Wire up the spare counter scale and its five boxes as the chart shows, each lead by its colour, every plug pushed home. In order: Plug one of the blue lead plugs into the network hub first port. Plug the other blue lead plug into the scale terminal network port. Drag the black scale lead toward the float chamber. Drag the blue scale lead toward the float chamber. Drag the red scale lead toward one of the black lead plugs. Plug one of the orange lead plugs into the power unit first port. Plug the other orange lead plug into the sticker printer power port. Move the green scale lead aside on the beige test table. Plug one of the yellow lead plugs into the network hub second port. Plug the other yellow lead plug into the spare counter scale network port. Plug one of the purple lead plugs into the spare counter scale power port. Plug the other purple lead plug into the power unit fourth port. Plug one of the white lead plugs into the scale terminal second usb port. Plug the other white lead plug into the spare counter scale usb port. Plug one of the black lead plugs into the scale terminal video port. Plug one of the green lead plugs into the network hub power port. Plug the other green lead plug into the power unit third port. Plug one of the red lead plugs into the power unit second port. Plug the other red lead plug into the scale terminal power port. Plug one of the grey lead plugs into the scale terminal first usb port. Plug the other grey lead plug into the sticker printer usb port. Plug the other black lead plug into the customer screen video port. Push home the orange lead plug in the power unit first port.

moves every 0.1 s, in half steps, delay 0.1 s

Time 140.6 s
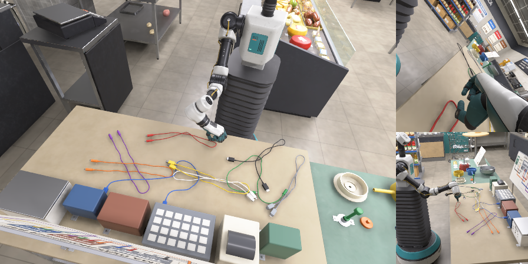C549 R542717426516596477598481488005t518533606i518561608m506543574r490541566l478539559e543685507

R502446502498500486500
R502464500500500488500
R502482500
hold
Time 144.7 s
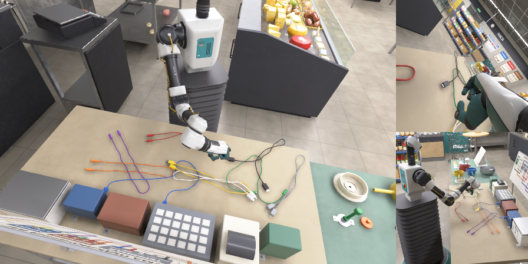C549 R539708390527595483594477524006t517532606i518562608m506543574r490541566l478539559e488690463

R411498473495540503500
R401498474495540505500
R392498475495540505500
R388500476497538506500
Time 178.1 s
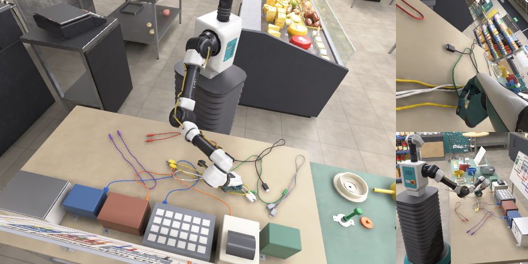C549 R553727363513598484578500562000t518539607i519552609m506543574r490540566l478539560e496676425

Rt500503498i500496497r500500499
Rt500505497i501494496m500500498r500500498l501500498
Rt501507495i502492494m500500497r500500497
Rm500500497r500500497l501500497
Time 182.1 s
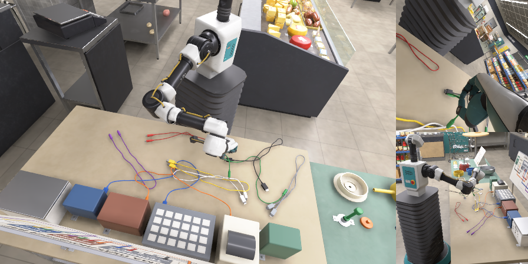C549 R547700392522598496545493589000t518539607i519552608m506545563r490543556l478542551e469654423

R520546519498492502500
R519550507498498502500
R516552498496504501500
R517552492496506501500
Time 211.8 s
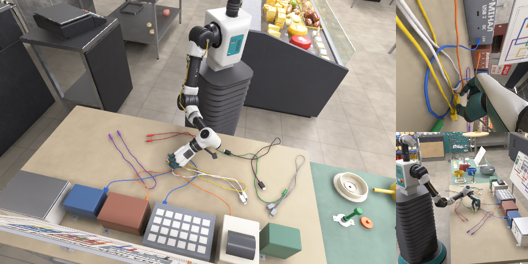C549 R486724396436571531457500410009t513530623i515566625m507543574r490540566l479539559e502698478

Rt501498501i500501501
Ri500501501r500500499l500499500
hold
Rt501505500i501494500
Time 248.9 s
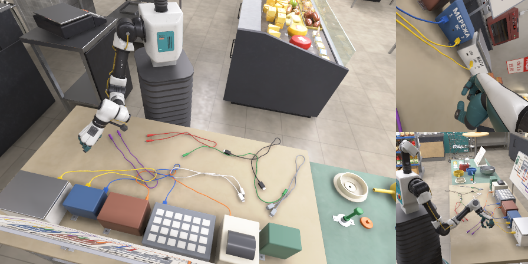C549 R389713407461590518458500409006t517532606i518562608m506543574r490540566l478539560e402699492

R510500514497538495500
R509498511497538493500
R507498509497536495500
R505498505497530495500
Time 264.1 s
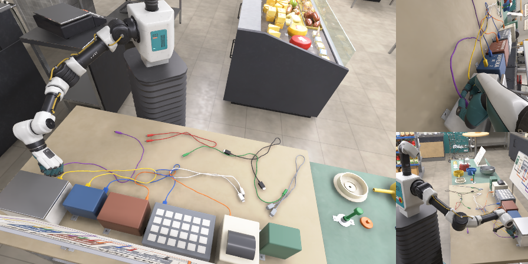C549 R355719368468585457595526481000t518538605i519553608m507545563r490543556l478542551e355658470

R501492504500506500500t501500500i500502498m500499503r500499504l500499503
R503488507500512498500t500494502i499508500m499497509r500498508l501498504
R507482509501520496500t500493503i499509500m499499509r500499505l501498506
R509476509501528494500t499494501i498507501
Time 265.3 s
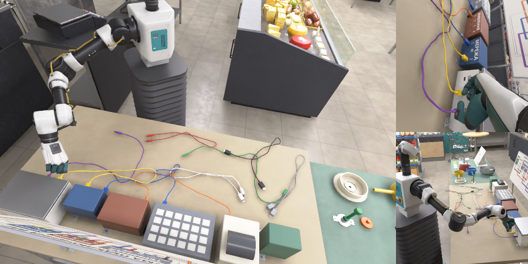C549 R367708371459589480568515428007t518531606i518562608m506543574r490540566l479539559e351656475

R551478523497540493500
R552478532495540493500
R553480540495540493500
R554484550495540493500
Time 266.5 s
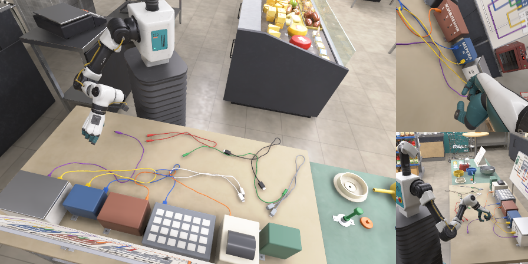C549 R397701412463593501497500400007t518531606i518562608m506543574r490540566l479539559e368688492

R516500547502512500500
hold
hold
hold
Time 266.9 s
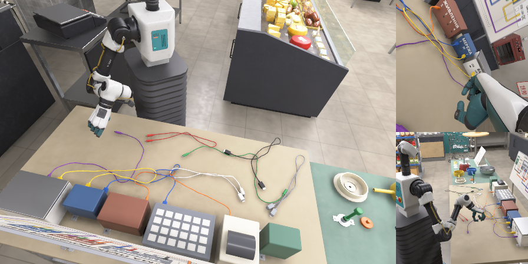C549 R399701418463593503492500400007t518531606i518562608m506543574r490540566l479539559e375693495

hold
R504496503
B500504497
B500515488
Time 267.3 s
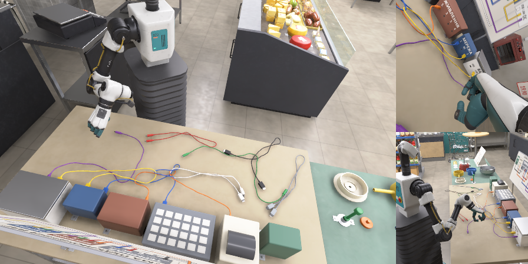C549 R399701418463593504492501400007t518531606i518562608m506543574r490540566l479539559e375693496

B499531476
B499544466
R513492508498500502500 B500551460
B500551460
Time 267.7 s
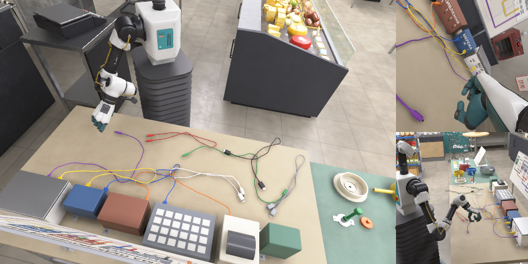C549 R403700432463593506483500402007t518531606i518562608m506543574r490540566l479539559e388695510

R501502496 B500544465
B500532474
B500516487
hold
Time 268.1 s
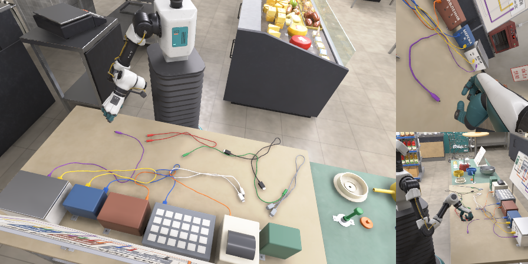C549 R408700442463593509475500403007t518531606i518562608m506543574r490540566l479539559e395693521

hold
hold
hold
hold
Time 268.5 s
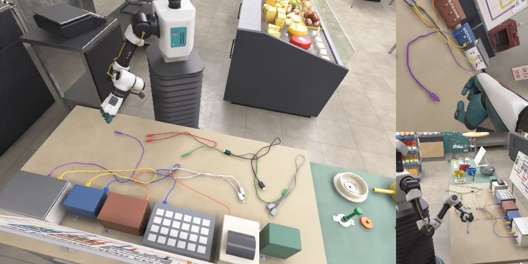C549 R406701442464593509475500403007t518531606i518562608m506543574r490540566l479539559e396693522

hold
hold
hold
hold
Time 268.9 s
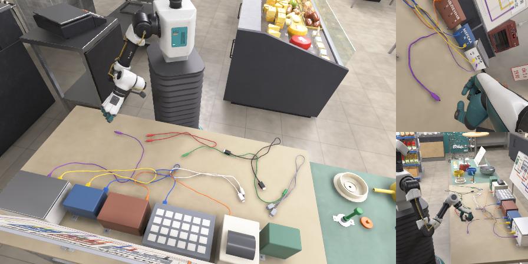C549 R407701442464593509475500403007t518531606i518562608m506543574r490540566l479539559e396694522

hold
R504524499
R507550497
R506562499
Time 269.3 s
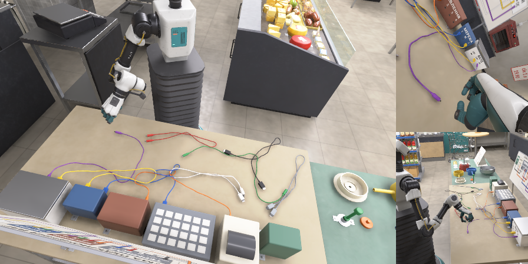C549 R407705441464593509475500403007t518531606i518562608m506543574r490540566l479539559e397694523

R504550499
R502530500
R502510500
hold
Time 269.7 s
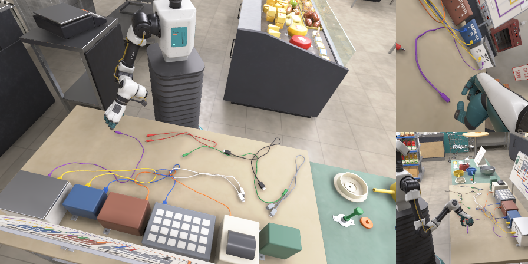C549 R407714441464593509475500403007t518531606i518562608m506543574r490540566l479539559e402698529

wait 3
R502498498
hold
R502498498
hold
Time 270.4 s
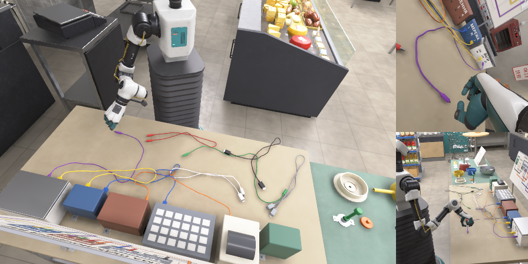C549 R407714441464593509475500403007t518531606i518562608m506543574r490540566l479539559e402698528

hold
hold
R504500501499500494500
R506504499496500485500
R508512499495500481500
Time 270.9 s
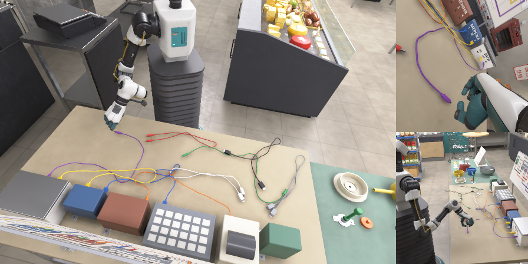C549 R408714441466594509475500403007t518531606i518562608m506543574r490540566l479539559e401697528

R512520498495500477500
R518526499495500477500
R521532497495500479500
R521540497494502483500
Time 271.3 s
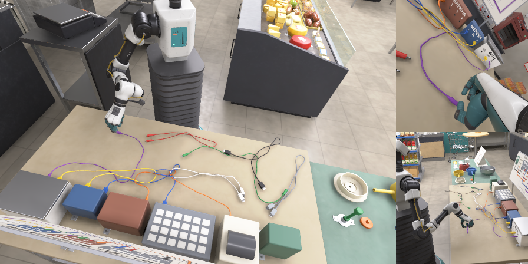C549 R411720440483598505475500403007t518531606i518562608m506543574r490540566l479539559e392692532

R517546496496502487500
R512538498
R508528499
R504514501
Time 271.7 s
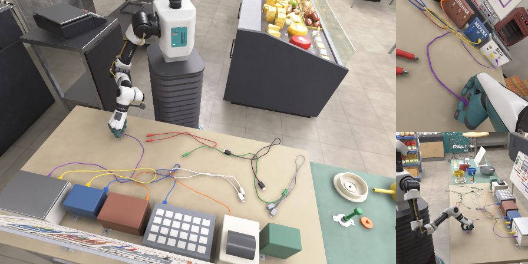C549 R414728439489599503474500403007t518531606i518562608m506543574r490540566l479539559e395694535

hold
hold
Rt500505500i501496501
hold
Ri500496501
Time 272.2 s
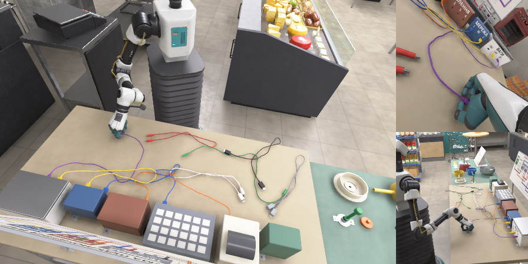C549 R414729439489599502475499403003t518534606i518560607m506543574r490540566l479539559e397695536

Rt500502500i500496500
Ri500495500
R502502502t500501500
Rt500497500i501496501
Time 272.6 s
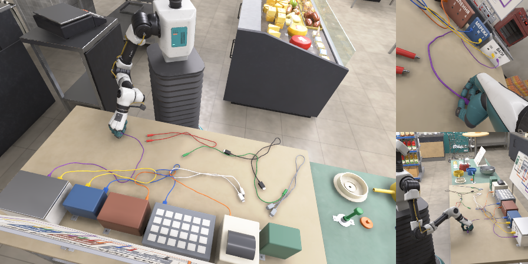C549 R414729439489599502475499403000t518537606i519556607m506543574r490540566l479539559e397695536

Rt500500499i500499500
Rt500504497i500497498m500500497r500501498l500500498
Rt500506497i500496497r500500497l501500497
R502500502i501496498m500500497r500500497
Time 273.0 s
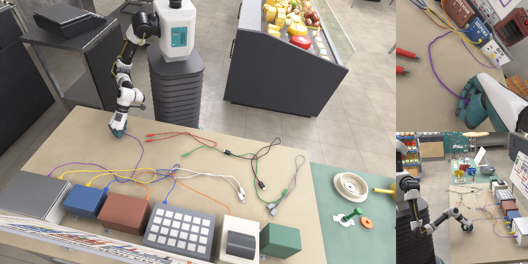C549 R414729439489599502475499403000t518536606i519554607m506543573r490540565l479539559e397695536

R502490502m500500497r500500497l501501497
R502478502m500500497r500500497
R502464500i500497499m500500497r500500497l500500498
R502456500t500502500i500499500m500500497r500500497l500500498
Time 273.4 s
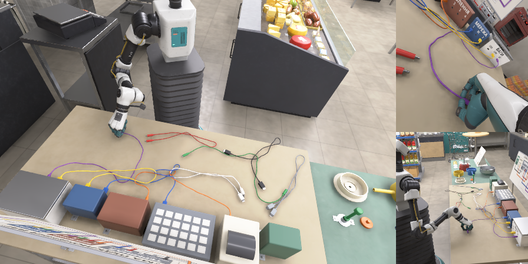C549 R414728439489599503475500403000t517537605i519553607m506543569r490540561l479540555e396695535

R502454498r500501498l500501498
R502458498m500501499l500501499
R502476500r499501500l500500501
Ri500498499m500500501r499501501
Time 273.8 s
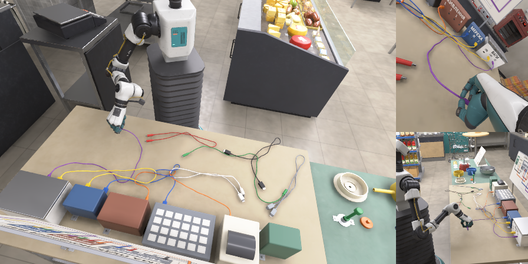C549 R414719439489599503475500403000t517537606i519554607m506544566r490541559l479541553e390691531

hold
hold
B503498505
B511493519
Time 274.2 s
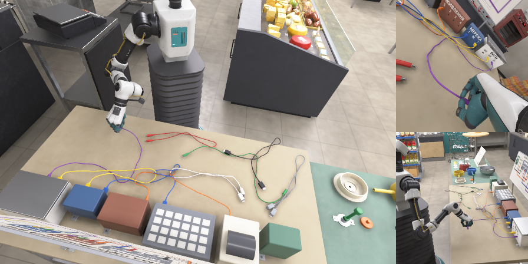C549 R414718439489599503475500403000t517537606i519554607m506544567r490542560l478540554e390691531

R503498496 B522488537
B530483550
R503502490 B533482554
B528485546
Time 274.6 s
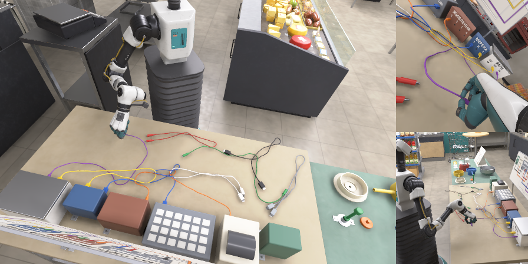C549 R425718421488599502486500401000t517537606i519554607m506544567r490542560l478540554e392691506

B518490529
hold
hold
hold
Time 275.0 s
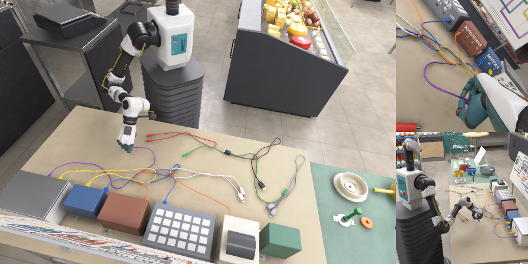C549 R434719410488599501493500400000t517537606i519554607m506544567r490542560l478540554e393691498

hold
hold
hold
hold
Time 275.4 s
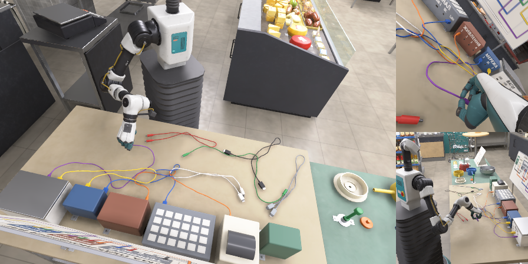C549 R433718411488599501493500400000t517537606i519554607m506544567r490542560l478540554e393691497

hold
hold
hold
R502498498502492500500
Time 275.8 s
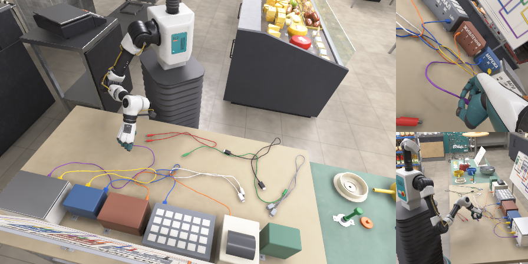C549 R433718411488599501493500400000t517537606i519554607m506544567r490542560l478540554e394691497

R503498496504482503500
R503496490504472503500
R504496482506466503500
R506496475506464503500t501503499
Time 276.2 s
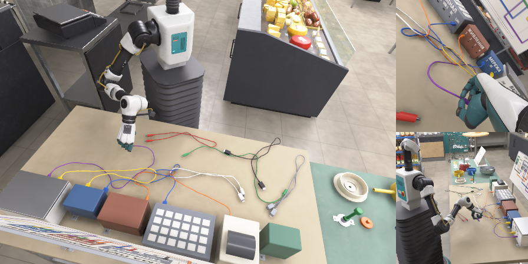C549 R433718410487599501504502400000t517537606i519554607m506544567r490542560l478540554e388686495

R507496467505464505500
R508494459505462505500
R509494453505462505500i501497499
R510494447505462505500t501503498m500500499
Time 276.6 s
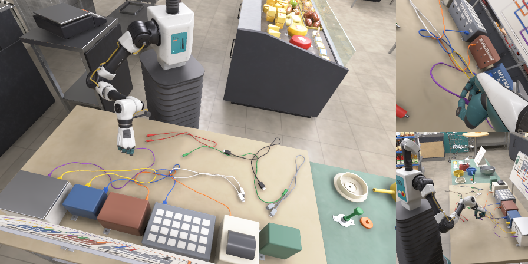C549 R434718402483598502533508406000t517537606i519554608m506544567r490542560l478540554e383678485

R510496445503462505500t501504498i501496498r500500499l500501499
R510496443503462507500t500505498i500496498m500501498r500501498l500501498
R508496441503462507500i500495498m500501498r500501497
R507496436503462507500t501506497i501495497m500501498l500501498
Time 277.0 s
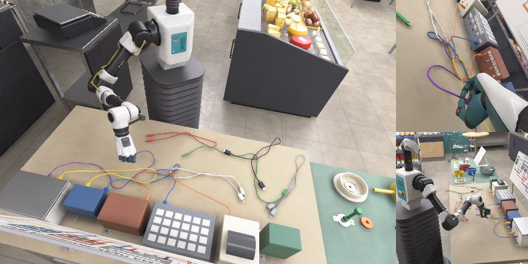C549 R435718392479598500554512417000t517537606i519554608m506544566r490542559l478541553e389680478

R505496436501464506500m500500498r500501498
R507498438501462506500m500500498
R506498440501462508500
R506500442499462508500
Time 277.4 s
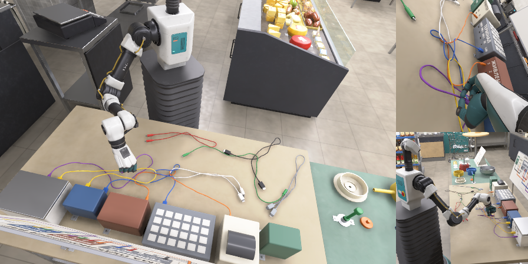C549 R436718378475597497574517434000t518538606i520553608m506545563r490543556l478542551e402683467

R504500444499462508500
R501502448499462508500
R503502452499462508500
R501502462499464508500
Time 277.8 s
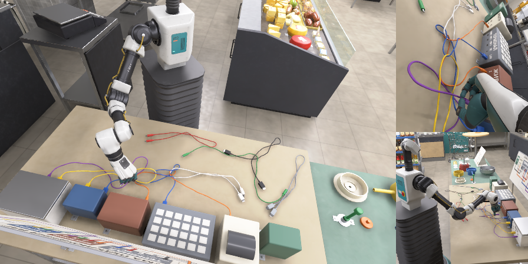C549 R436719366472595490588521457000t518538606i520553608m506545563r490543556l478542551e415681456

R500502470497470508500
R499502480497476506500
R499500490497484504500t500505498i500495498
R499498496498492502500t500503499i500497499m500500501
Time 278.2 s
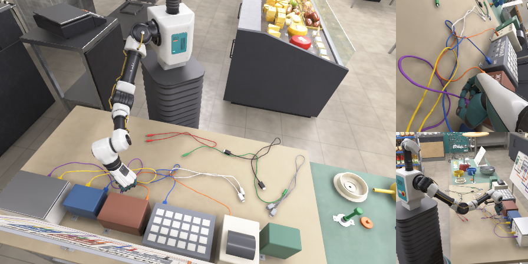C549 R436720358470594483594525477000t518538606i520553608m506545563r490543556l478542551e423676448

R500496500t500502499m500500502r500499502l501499501
Rm500499503r500499503l501499502
R501496504500500500500t501503499m500499503r500499503l501499502
Rm500500503l501499502
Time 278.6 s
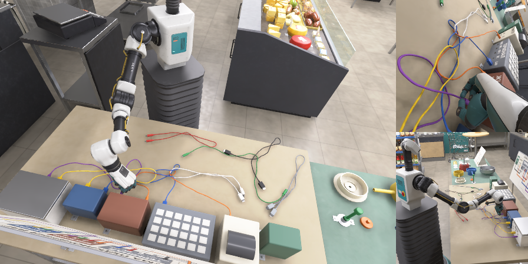C549 R436720357470594481595526480000t517537606i519554608m506544565r490542558l478541552e424675447

R500496502
R495494495
R491494489
R494494487500500500500
